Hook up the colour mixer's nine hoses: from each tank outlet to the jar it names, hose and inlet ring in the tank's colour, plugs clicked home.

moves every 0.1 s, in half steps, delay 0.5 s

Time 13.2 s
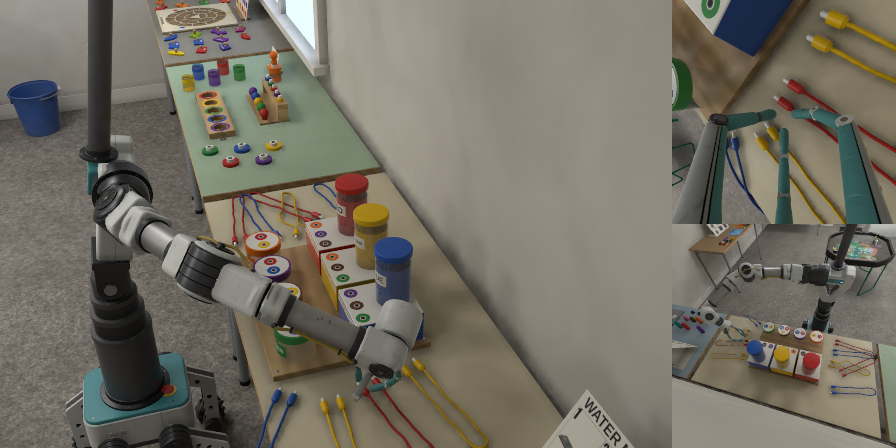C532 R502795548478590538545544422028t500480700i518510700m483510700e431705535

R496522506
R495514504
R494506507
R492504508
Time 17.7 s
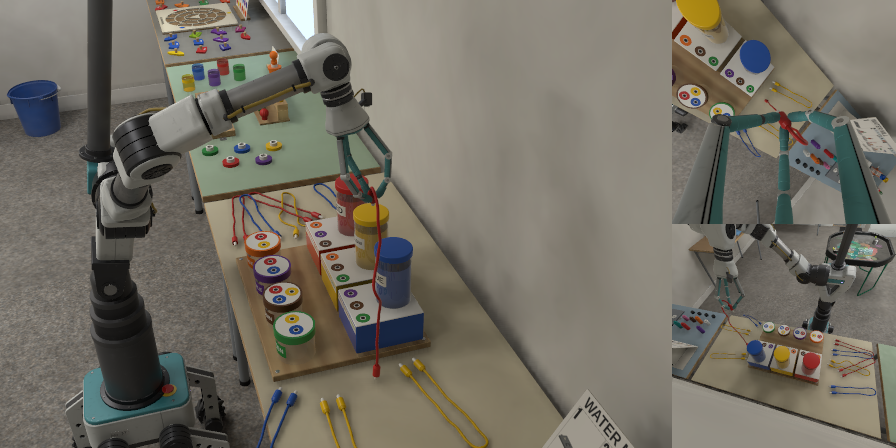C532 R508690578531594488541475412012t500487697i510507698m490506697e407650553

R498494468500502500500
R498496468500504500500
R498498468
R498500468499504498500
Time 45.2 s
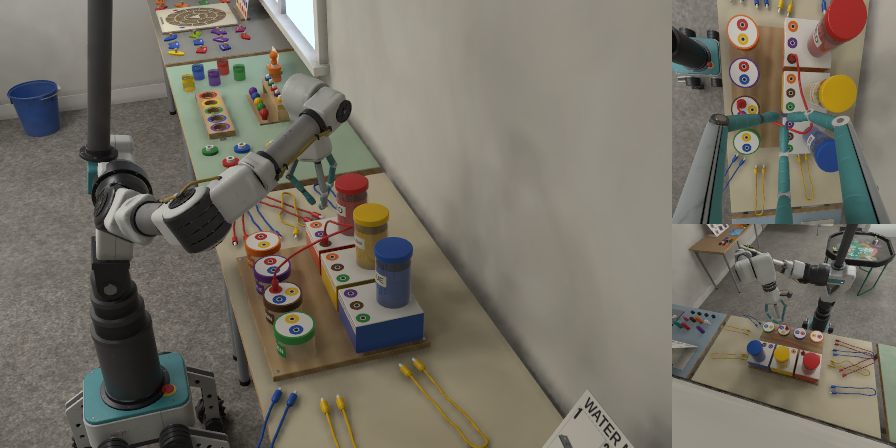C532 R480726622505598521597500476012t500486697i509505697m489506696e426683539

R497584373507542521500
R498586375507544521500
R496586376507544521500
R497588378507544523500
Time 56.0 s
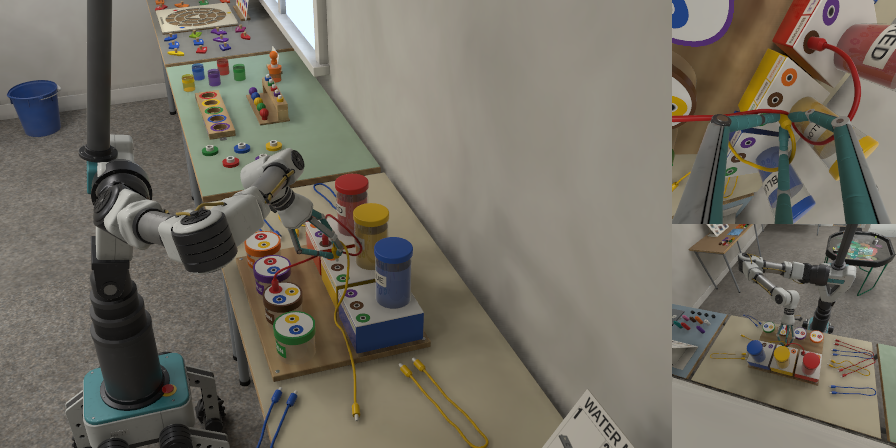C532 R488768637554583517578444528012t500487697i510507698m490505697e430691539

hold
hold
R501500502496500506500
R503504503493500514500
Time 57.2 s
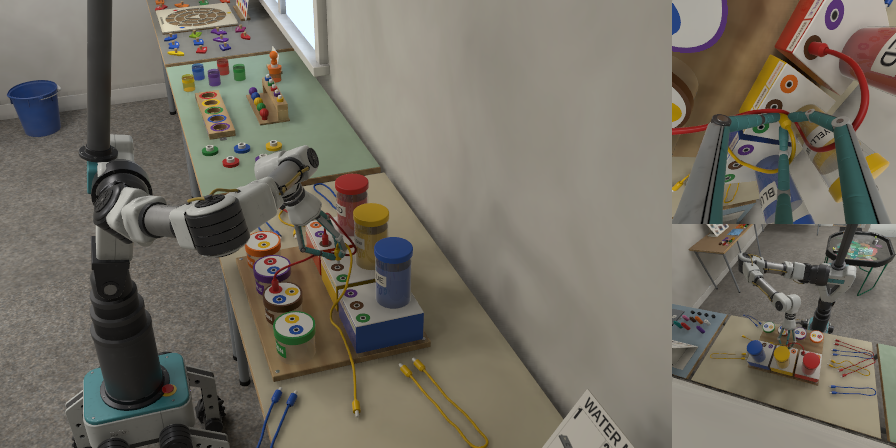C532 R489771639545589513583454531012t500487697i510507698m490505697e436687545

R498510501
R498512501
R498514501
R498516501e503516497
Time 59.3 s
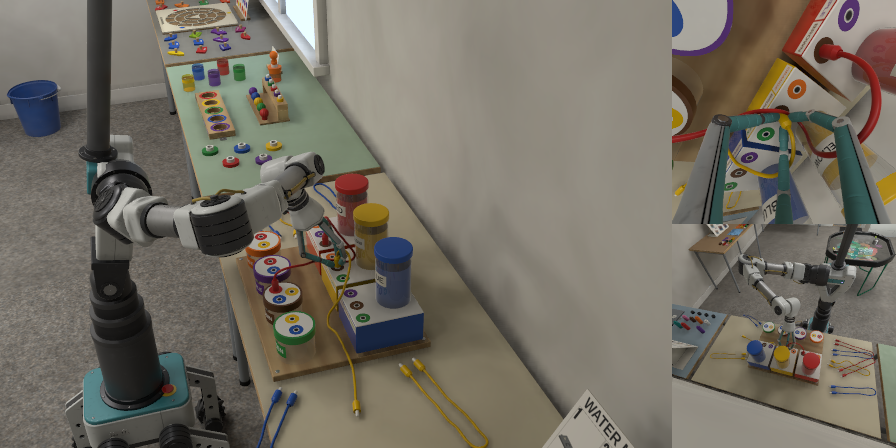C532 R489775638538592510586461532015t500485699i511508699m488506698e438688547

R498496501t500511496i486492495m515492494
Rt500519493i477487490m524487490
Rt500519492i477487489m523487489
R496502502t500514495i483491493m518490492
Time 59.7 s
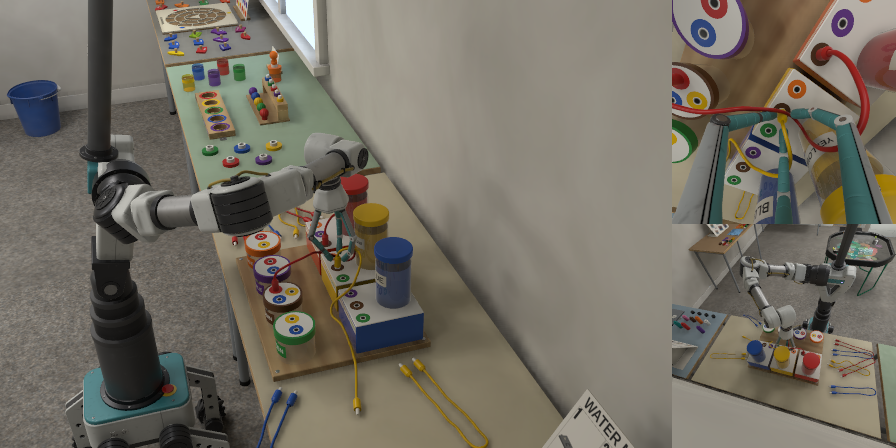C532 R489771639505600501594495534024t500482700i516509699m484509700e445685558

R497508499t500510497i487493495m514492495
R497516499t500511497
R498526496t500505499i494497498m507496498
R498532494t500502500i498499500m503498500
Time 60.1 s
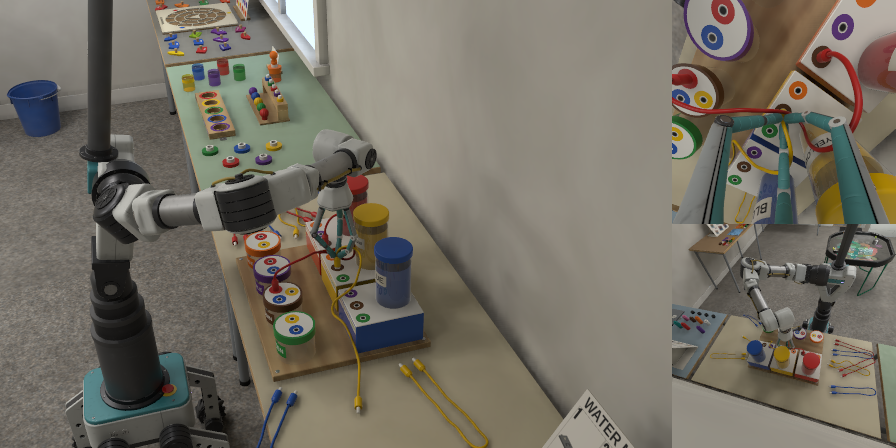C532 R489771639500600501594499534003t500491697i506503696m493504697e447685561

R498536494
R498532494
R498532494
R500532494
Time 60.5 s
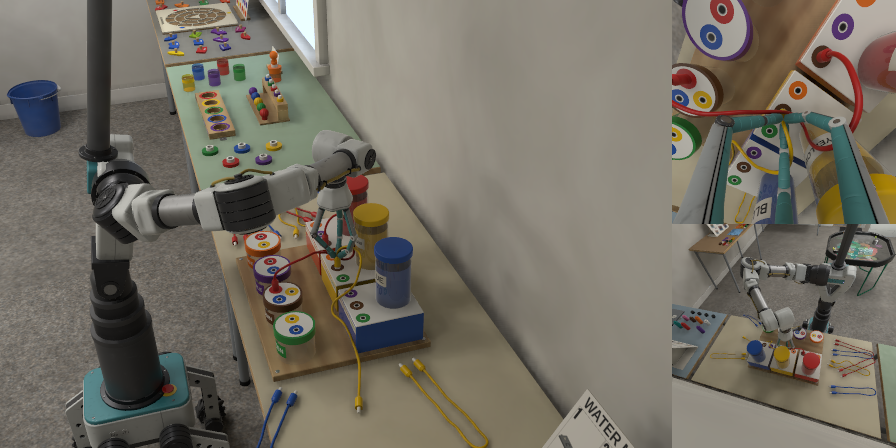C532 R489771639501600501594499534003t500491697i506503696m494504697e447685560

hold
hold
hold
hold
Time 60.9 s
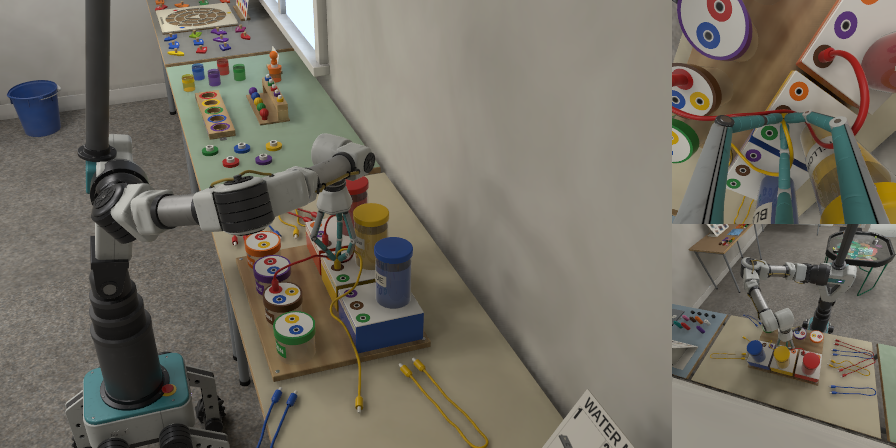C532 R489773639501600501594498534006t500490697i508505697m493506697e447686560

hold
hold
hold
hold
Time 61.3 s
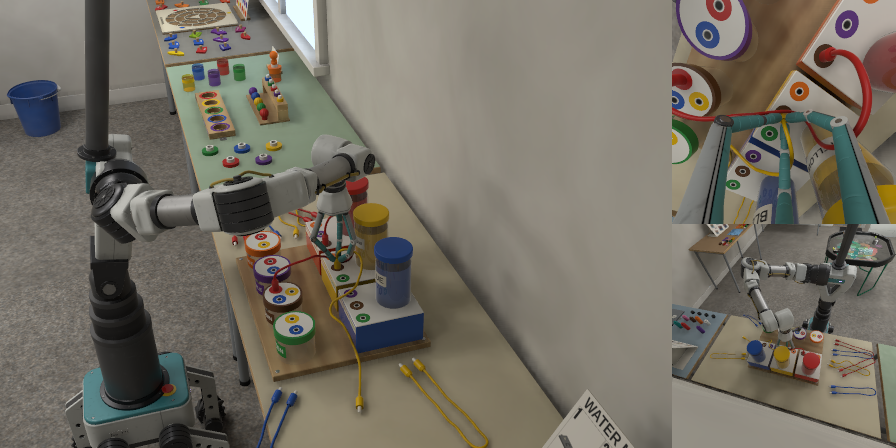C532 R489773639501600501594498534006t500490697i508505697m493506697e447686560

hold
hold
hold
hold
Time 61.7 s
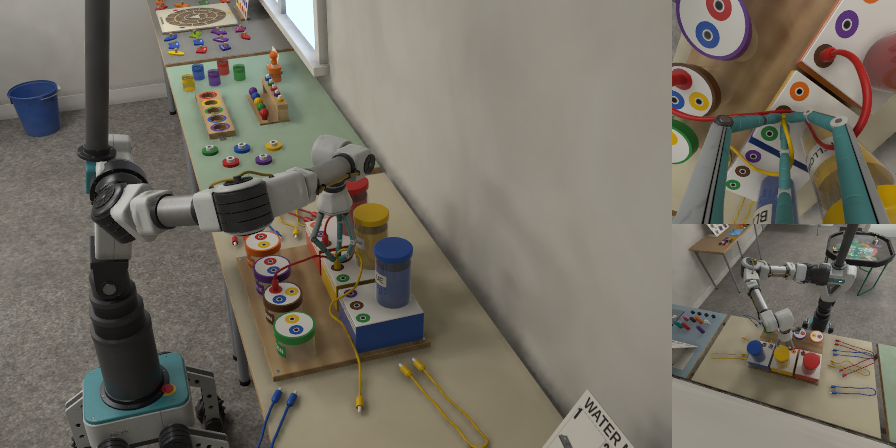C532 R489773639501600502594498534006t500490697i508505697m493506697e447687560

hold
hold
hold
R499510498
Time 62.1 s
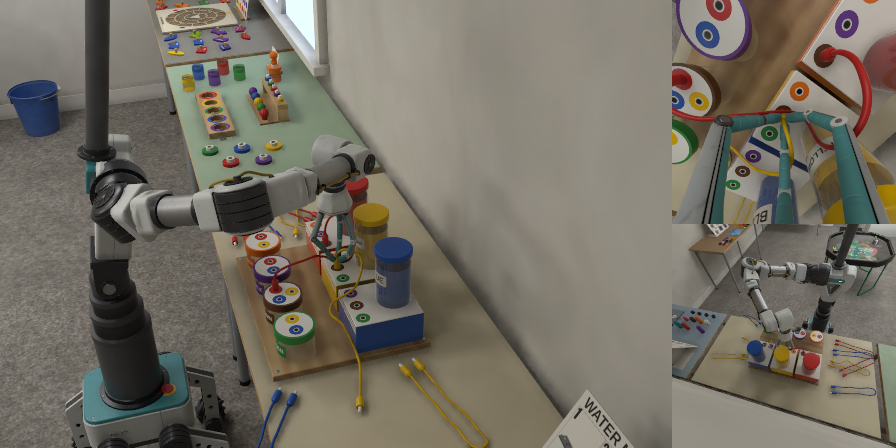C532 R489773639501600502594498534006t500490697i508505697m493506697e447687560

R498494501
R499484503
R497478503498500501500
R497474503t500501500i499500500m500499500
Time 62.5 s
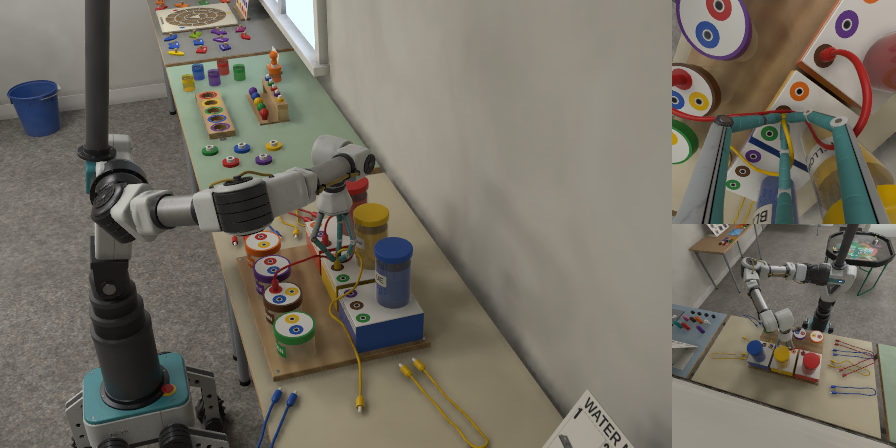C532 R489773639501600502594498534006t500490697i508505697m493506697e447687560

R495472504t500497501i503502501m495502501
R497456503t500489501i511506501m488507501
R497440503t500483501i516509502m483510501
R497414503t500482501i516510501m480512500e490478502
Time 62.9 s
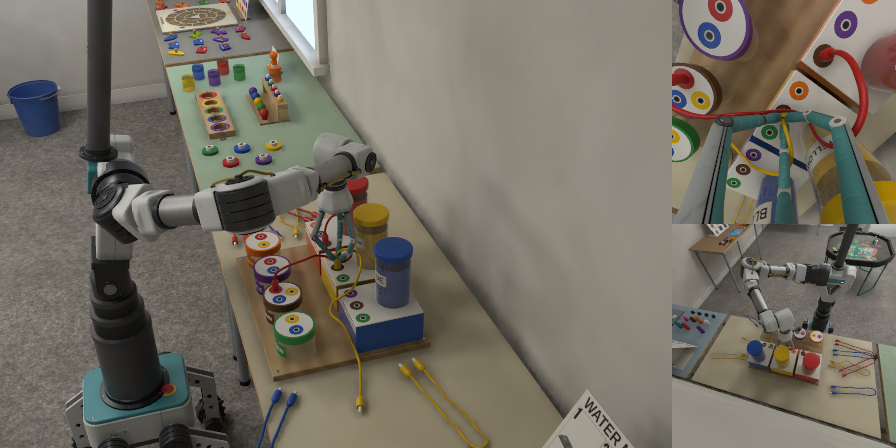C532 R489772639500600501594499534005t500490698i508504697m494504698e447686560

R497390503m483511500e488474503
R496368502i505503500m489508499
R496356502t500499500m500501500
R496350502m505497500
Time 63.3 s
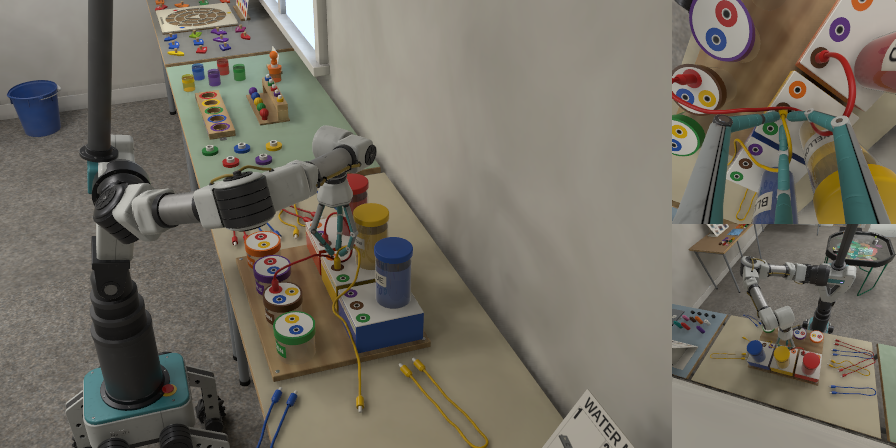C532 R489767639501600501594499534020t500483699i514508699m486508699e447684561

R497356497498506501500t500503500i498499500m501499501
R499396472496530500500t500509500i493496500m503498501e483470505
R501446445491556499500t500511500i491495500m507496500
R503496425488578498500t500505500i496498500m511494500
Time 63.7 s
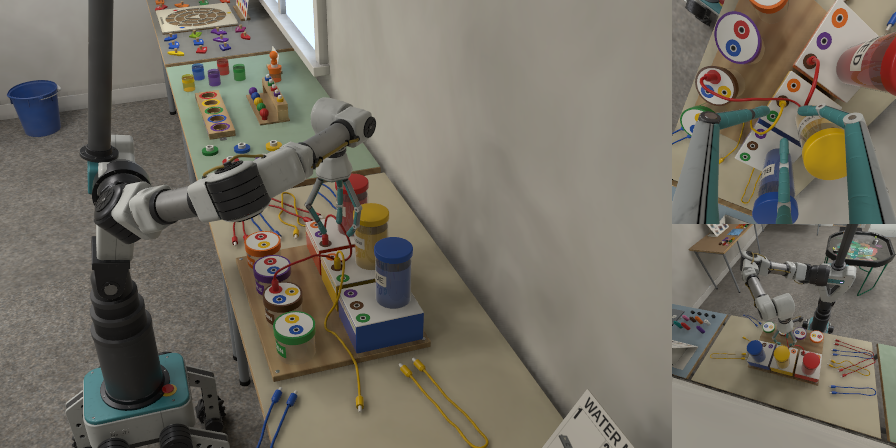C532 R489748639501600501594499534055t500468700i527516699m466520699e444678561

R506522420486590497500t500503500i497498500m510494500
R504538422484592494500t500506498i493496498m505496498
R505544424484594492500t500501500i498499500m501499500
R504552420485592489500m501499500e486518467
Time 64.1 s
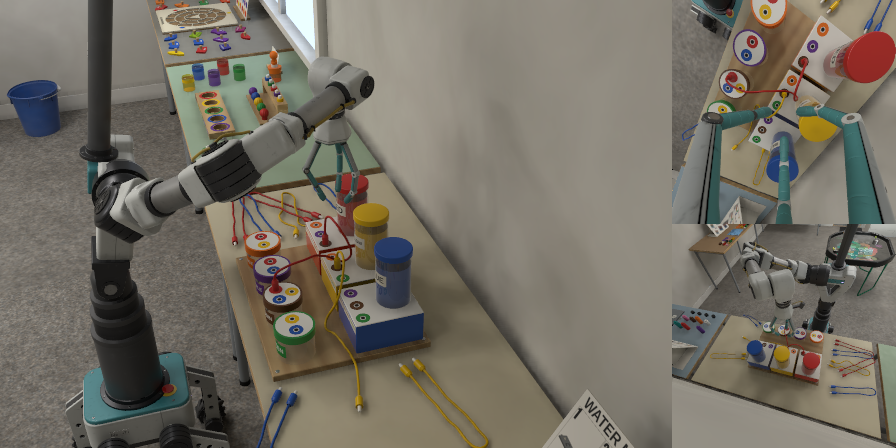C532 R489726637501600499597500526045t500474700i523513699m470518700e440669564

R505554418486592488500e487524464
R505562413486592486500e486528460
R506564411485592485500e485524463
R503568410484592483500e485526463
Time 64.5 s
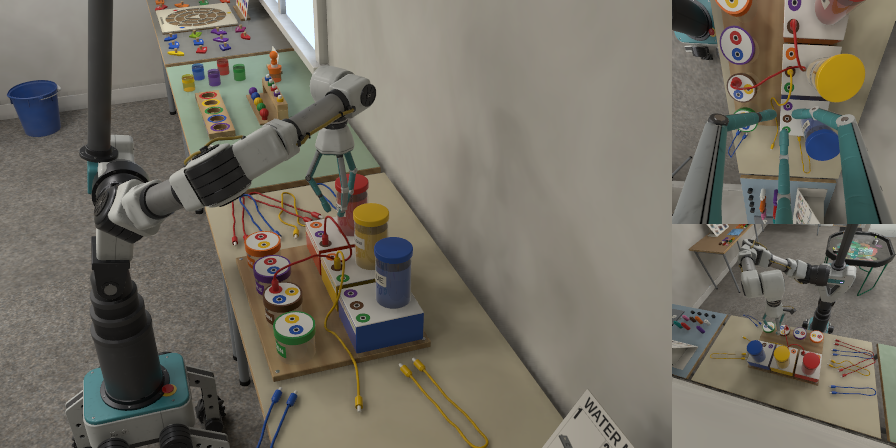C532 R490730623500600491597498475026t500482699i516509699m481511699e436669559

R505570407485592480500e485528463
R505574407484590478500e487532464
R506574406486590476500e488534466
R505576409485590474500e489536468
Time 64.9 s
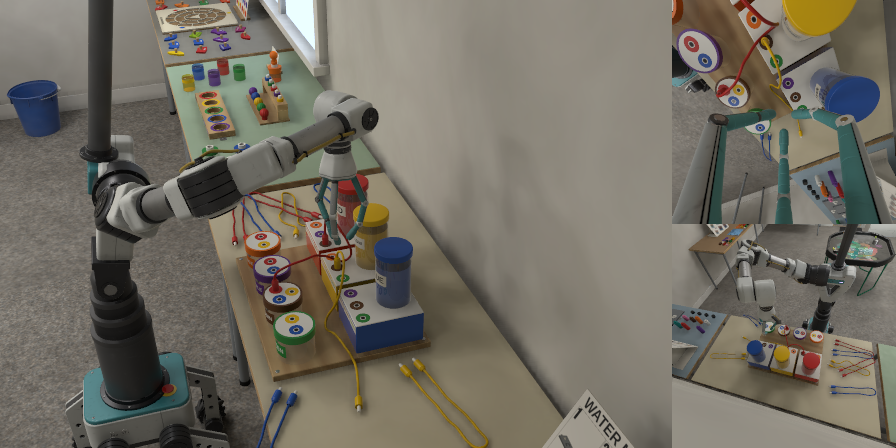C532 R492740607500599483569488428028t500479700i517510699m482510699e433671553

R504576412484590472500e490534472
R504576416483588470500e494534476
R505574418484588468500
R503578419484586468500
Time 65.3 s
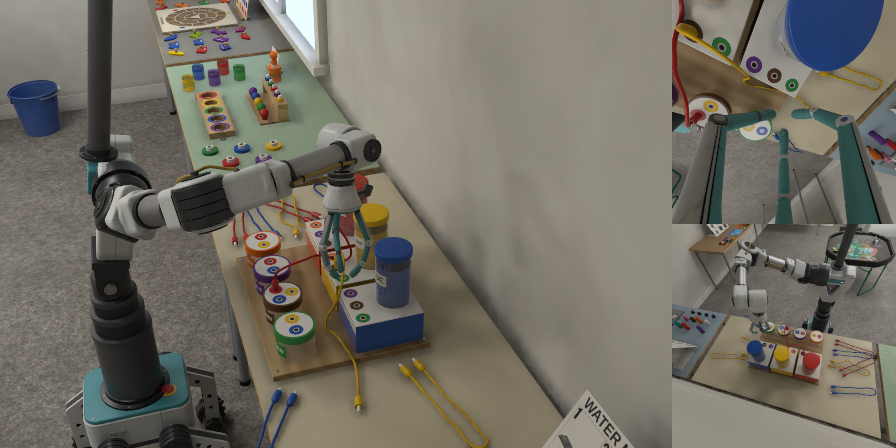C532 R493752591499597475520475405028t500479700i517510699m482510699e430676547

R503582419485586465500
R504588422486578467500
R504588427488566470500
R503580440491546478500e510536492
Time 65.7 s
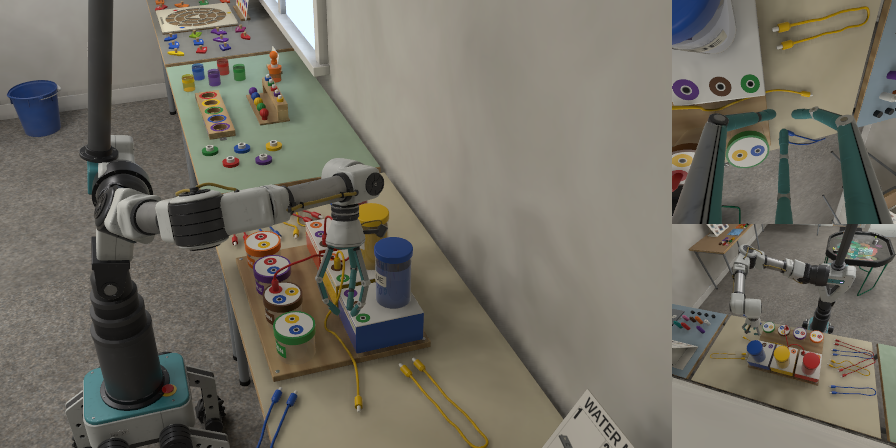C532 R495766575499594466465468412028t500479700i517510699m482510699e428681542

R501570456494528485500e510538492
R500552474497514493500
R498538486
R498522494
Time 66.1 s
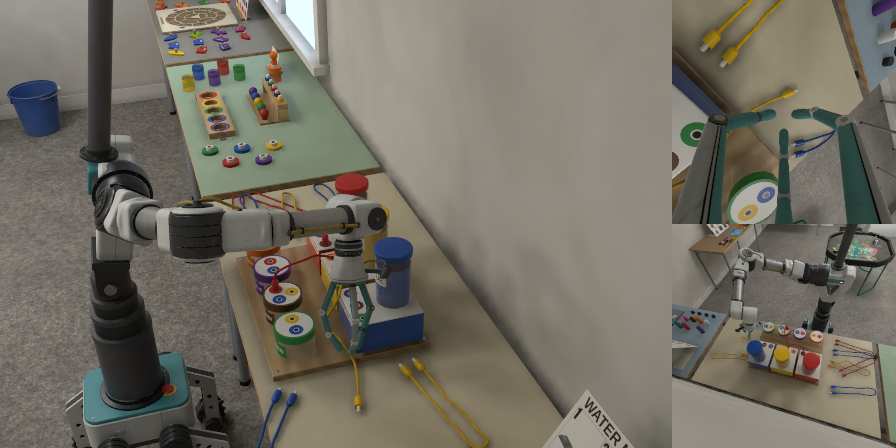C532 R496780560499591459423473443028t500479700i517510699m482510699e428686539

R497510499
hold
hold
hold
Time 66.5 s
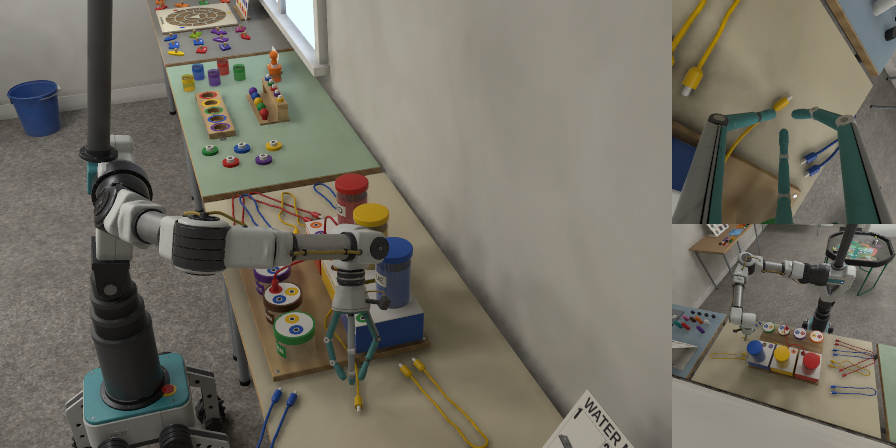C532 R496792552498590456412478458028t500479700i517510699m482510699e429692537

R508512492500494500500
R515524485500490500500
R515534483
R509532490
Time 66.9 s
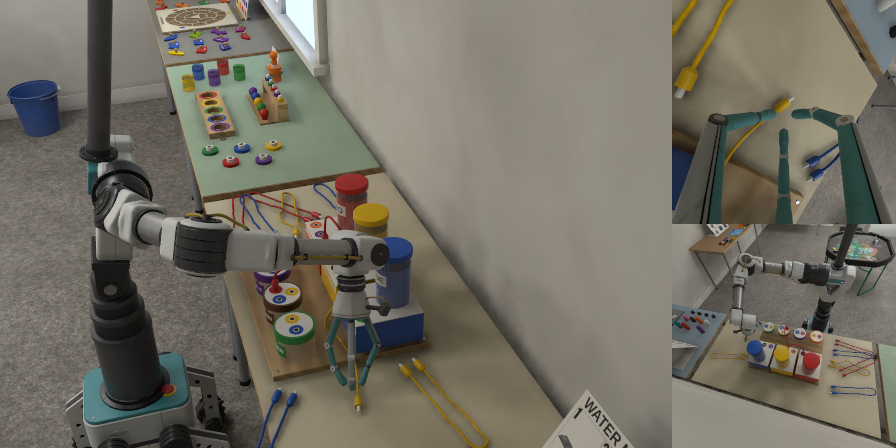C532 R497795552499590456412478458028t500479700i517510699m482510699e429693537

R500526496
R498518501
R497510499
R498506494
R498504490
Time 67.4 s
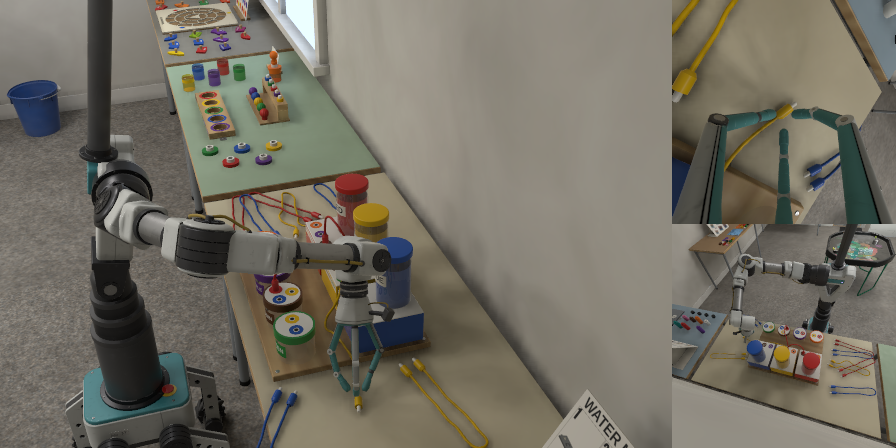C532 R499798550500590456414478455028t500479700i517510699m482510699e430694538

R496504486500500500500t500501500i499498501m501499500
R497506488496500500500t500504499i496496499m504498499
R497506488489500500500t500507498i491494497m509495497
R497506493483500501500
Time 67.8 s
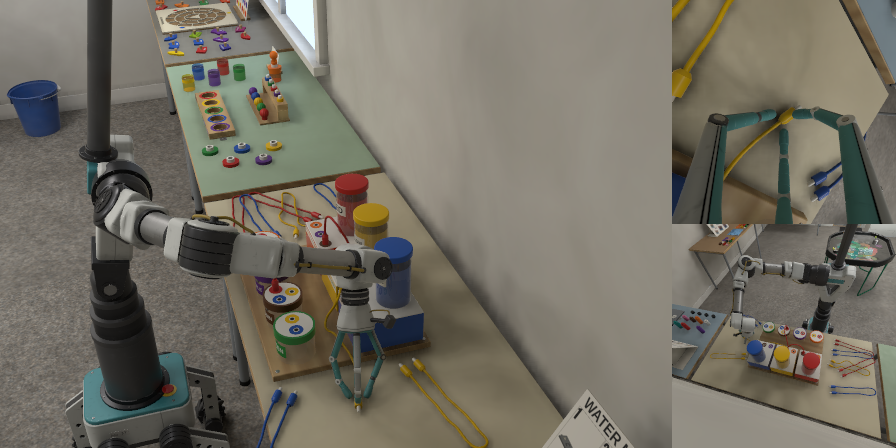C532 R499802549500590456414478454029t500479700i518511699m482510699e432695539

R496504495478500500500t500504499i492495498
R497502497480500500500i494496499
R497500497482500499500m504498499
R497500497487500499500t500503499i495497499m505498499
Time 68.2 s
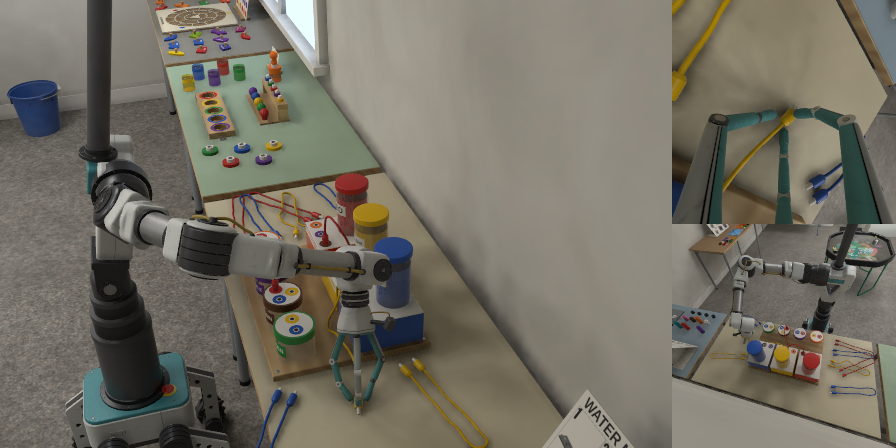C532 R499802547501589455414478455028t500481699i519512699m483510699e431695538

Rt500504499i494497499m507497498
Rt500505498i492496498m508496497
R498498501500500500500t500506498i491495497m509496497
Rt500507498i489495497m510495497
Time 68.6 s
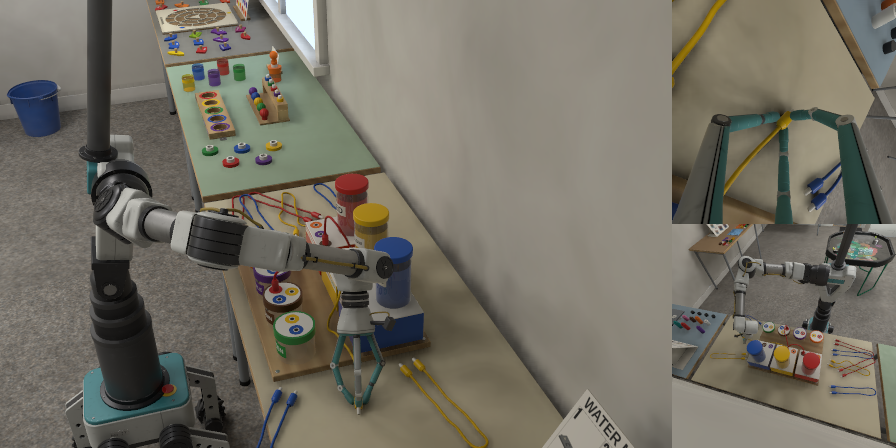C532 R499803546501584446414473457017t500486698i515509697m488506697e436693543

Rt500508498i488494496m511494496
Ri487493496m512494496
hold
hold
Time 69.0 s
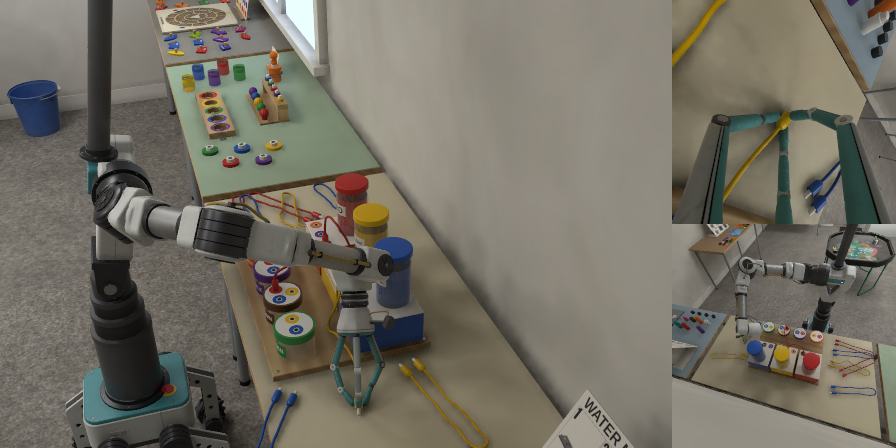C532 R499803545501581441414471459016t500486698i514508698m488506697e438692546

R496474502t500511496i482490493m516491493
R496448502t500513495i481489492m518490492
R495412504t500514495i480489492m519490492e470478480
R492386508t500512495i481489492m518490492e466472480
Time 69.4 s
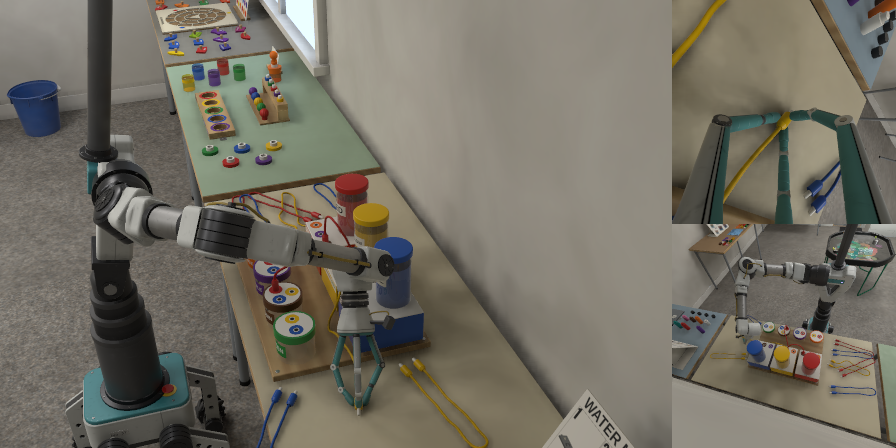C532 R500803545501581441414471459015t500487697i514508698m489506697e438692546

R492364512e463464483
R489352515t500512496e462460488
R487346521502502499500e462454492
R482346525504502498500t500513496i479487491m520490492e463456494
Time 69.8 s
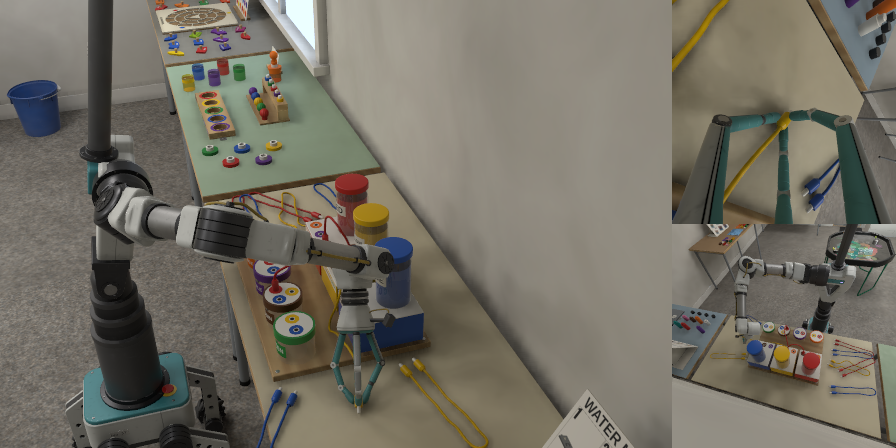C532 R499800545501581441414471459014t500488697i513508698m489505697e437691545

R478346531507502497500t500512496i481488492m518491492e461456495
R476348536509504496500e462456498
R472354546517506493500e457444505
R465360556524508490500t500513496i479488491m520490492e446432510
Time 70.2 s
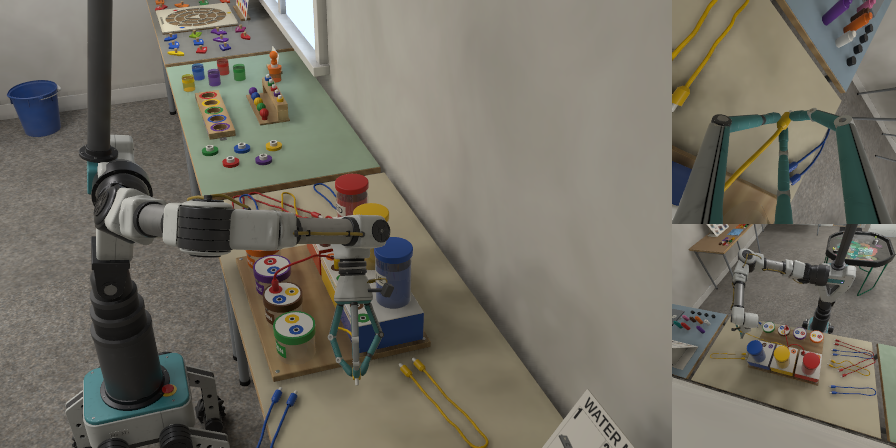C532 R499779546501581441414471458014t500488697i513508698m489505697e430684541

R454374571535512485500t500512496i481489492m518491493e438450496
R444392588547516483500t500513496i479488491m520490492
R437422604559518480500t500516494i476486489m523488490
R437450613568522480500t500519493i472484487m526487488
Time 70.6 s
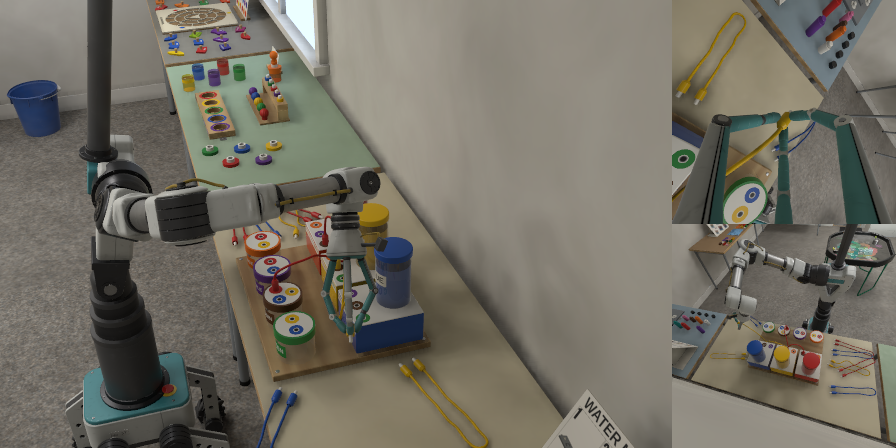C532 R496753551502583445413475458014t500488697i513508698m489505697e422676540

R441480618576524479500t500520492i471483485m527486486
R449502617581526481500e478636422
R461530599581526486500e489682422
R471550577579524491500
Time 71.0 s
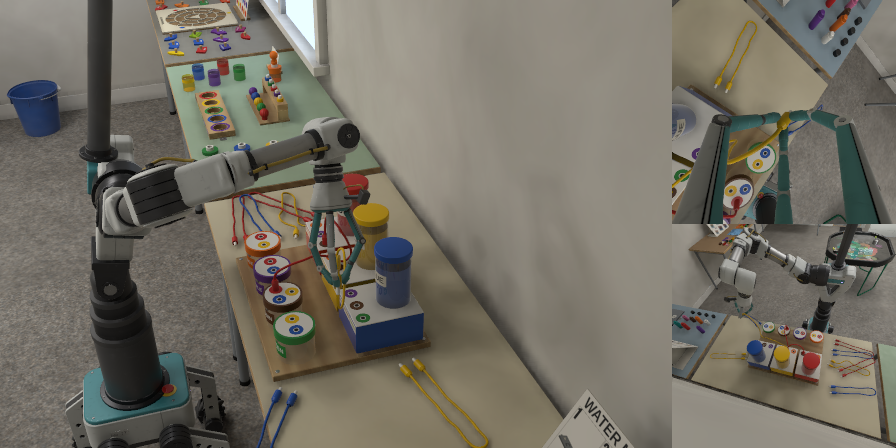C532 R489732564506592461409490460014t500488697i513508698m489505697e412667539

R481576553571520494500
R486594538561516496500e503776486
R483612531544512497500t500511496i479488490m518491492e489760511
R472628531528508499500t500510497i480488491m517491493e470718526
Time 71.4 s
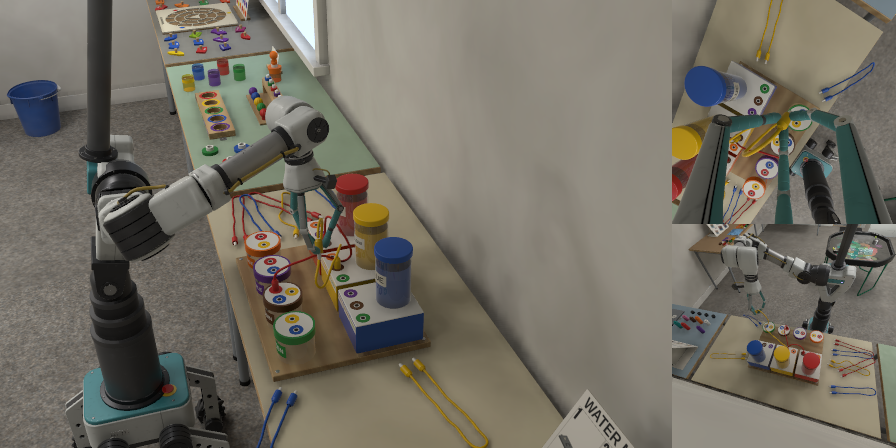C532 R480727586516599500405516474013t500489697i513508698m490505697e405680528

R458624539513506501500e461674531
R445608551i480489492e460628528
R442584554e464590524
R444562552500500500500e468562518
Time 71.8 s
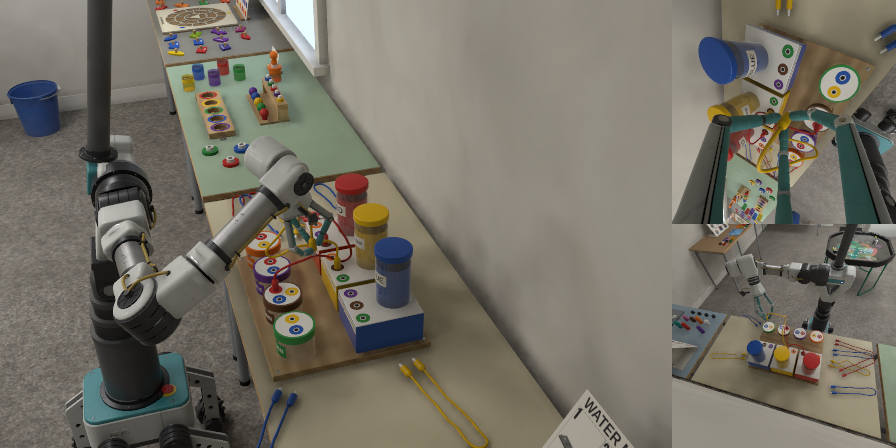C532 R477738599523589539404527496013t500489697i513508698m490505697e405721519

R453542543
R466528532
R477516523
R486508514t500515495i480488492m519490493
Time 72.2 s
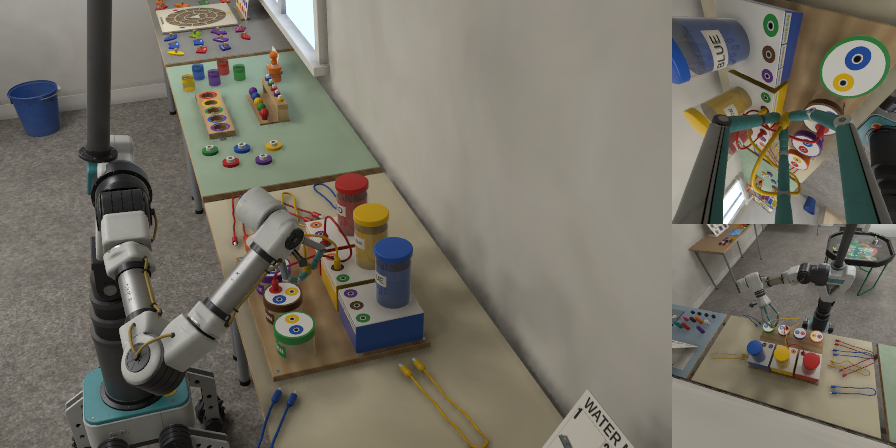C532 R471758606526583550404527504013t500488697i513507697m490505697e400753524

hold
R495500504t500517494i478487490m521490491
Rt500519493i475485489m525487489
Rt500522491i471483486m528486486
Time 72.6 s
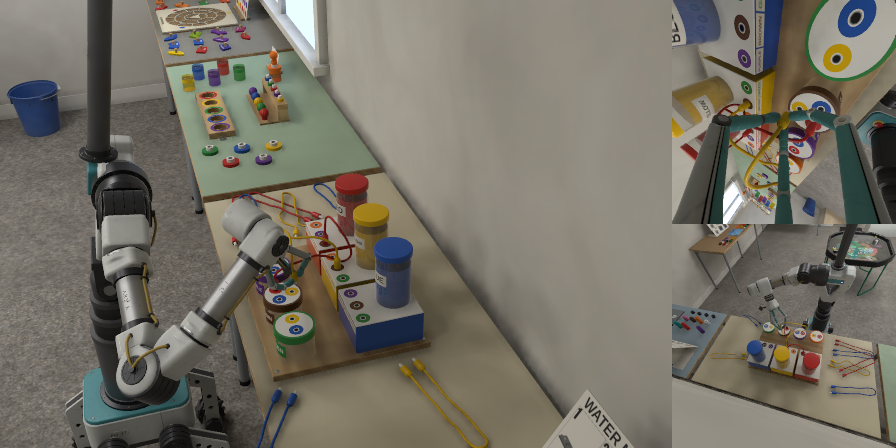C532 R463768614526583550404527504013t500488697i513507698m490505697e396761526

Rt500523491i470482485m530485486
hold
hold
R498498501496498502500
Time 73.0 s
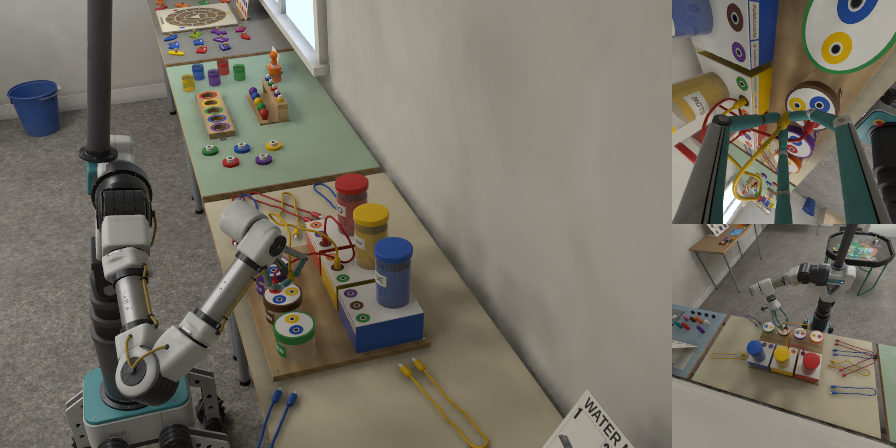C532 R461769615526583550404527504013t500488697i512507698m489505697e395762526

R497502503489498505500
R499504507482500508500
R499506509476500510500
R500506506476500510500
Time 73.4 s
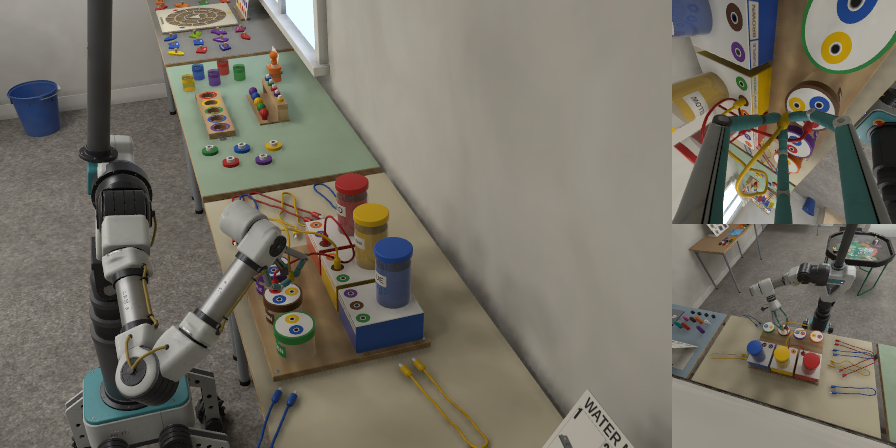C532 R461769615525583550404527504012t500488697i512507698m489504697e395762526

R499508503483500507500
R496510502
R497510503
R497510503
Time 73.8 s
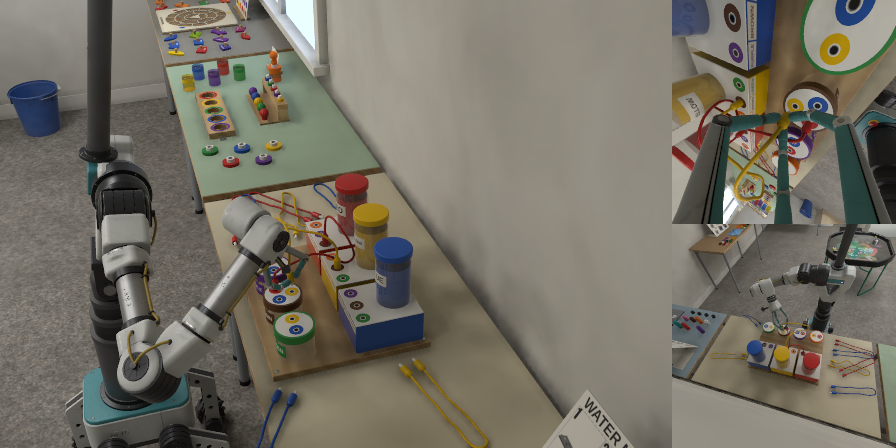C532 R461770615523586546403525502012t500488697i512507698m489504697e398756525

R497510503
R494510502
R496510502
R496510502
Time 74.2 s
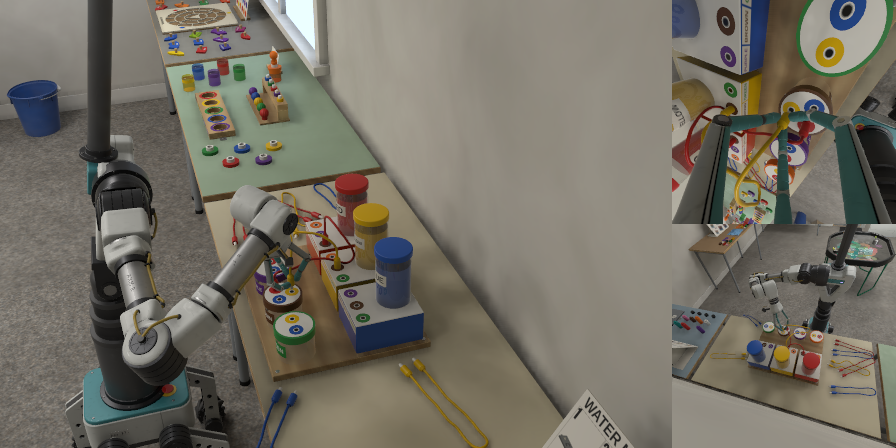C532 R461772615519591536402520500012t500488697i511508698m489504697e403742521

R497512503
R495514504
R495514504
R495514504
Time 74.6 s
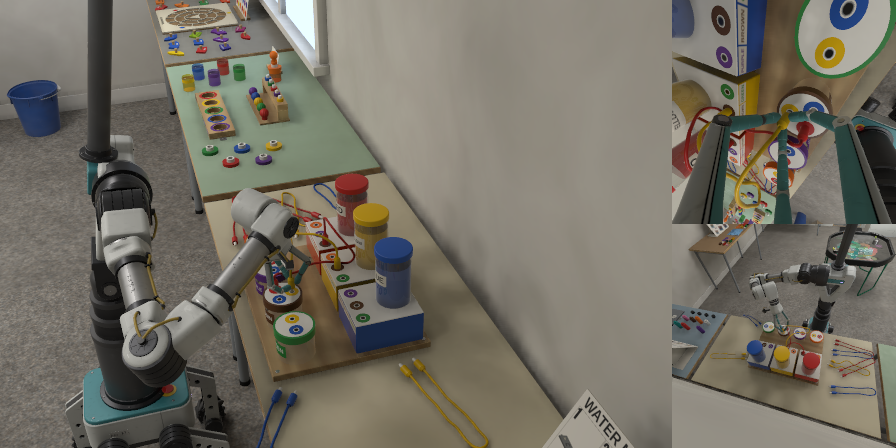C532 R461774615519591536402520500012t500488697i511508698m489503697e403743522

hold
hold
hold
R497504503t500522491i473483486m530488486
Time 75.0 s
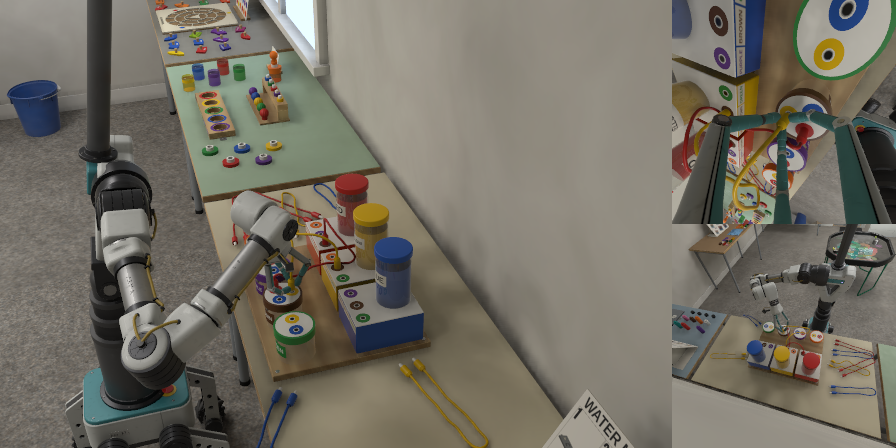C532 R461775615519591536402521500012t500488697i510508697m488502697e402745522

R499498503t500514495i483488492m520493492
R498494505494498502500t500501500i498497499m505502499e510480498
R498490505489498505500t500493502i506501502m496507502e521446493
R498488510483498507500t500493502i507502502m495508502e525374483
R497486508482498508500t500493502i507502502m495509502
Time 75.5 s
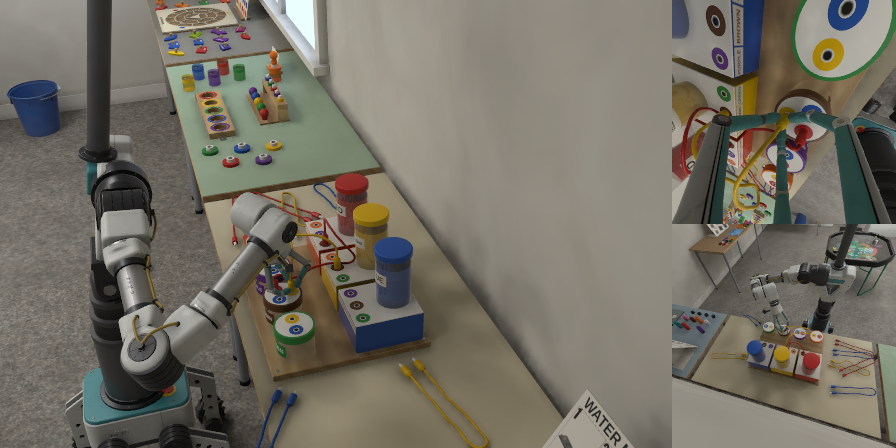C532 R461776615519591536402521500012t500488697i510508697m488502697e402746522

R499486503482500510500t500498501i503501501m497509502e507272497
R499486503484502509500m499508501e507286523
R501486508481502512500i499500500m501508501e523302551
R504480514472500516500m503508501e549308586
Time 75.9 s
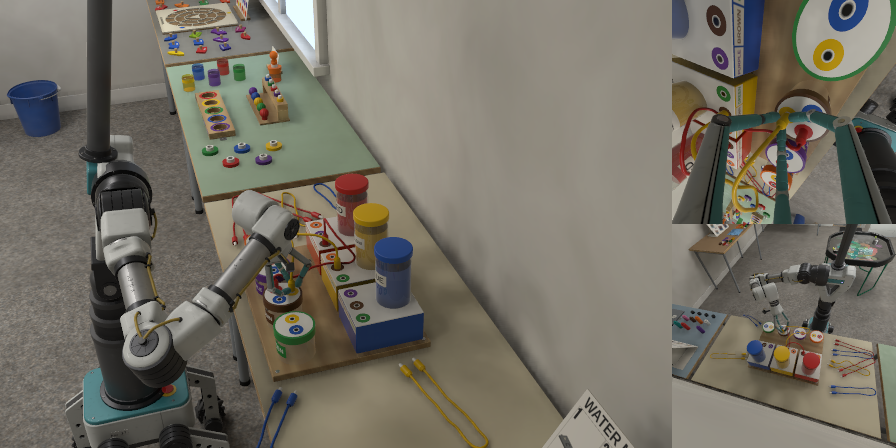C532 R461776615518593533402519499016t500485698i512508698m487503698e404741522

R503474518465498519500t500502500i498499500m505503500e568328610
R501478519468498518500t500504499i495497498m507498498e563380599
R498486516477498512500t500510497i488493496m513493495e546434568
Rt500504500i496498500m505498500
